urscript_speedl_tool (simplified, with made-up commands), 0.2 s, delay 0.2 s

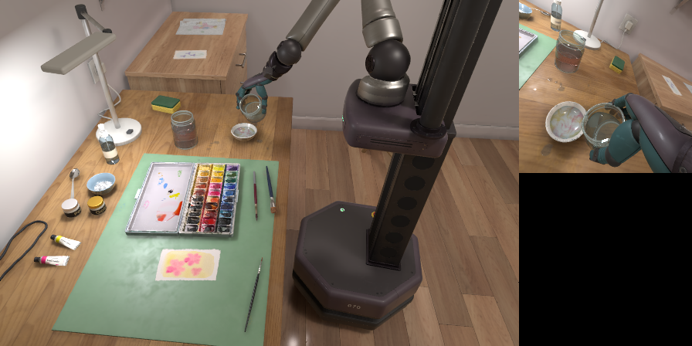R -26 689 1112, -4 99 -12, -92 1 40, 78, tips 15 4 124, 21 100 126, 4 95 126, -13 94 122, -28 95 107. Camera 1518, 0 67 75, 100 0 0

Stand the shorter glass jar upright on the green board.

speedl(in_tool([0.000, 0.000, 0.000, 0.00, 0.00, 0.00]), a=5)
rq_move(94)
set_thumb([0.003, 0.015, -0.015])
set_index([-0.004, -0.064, -0.010])
set_middle([-0.001, -0.020, -0.009])
set_ring([0.000, 0.000, 0.000])
set_little([0.005, -0.019, 0.005])
